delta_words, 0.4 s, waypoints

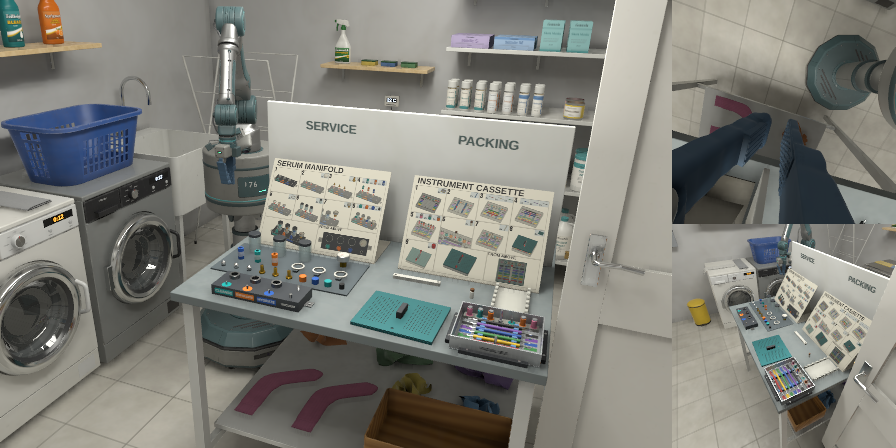R -389 646 2050, 0 100 -1, 33 1 94, 16. Base. Camera 786, 1 37 93, 100 -2 0

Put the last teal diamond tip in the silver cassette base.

R right 0 B447587479
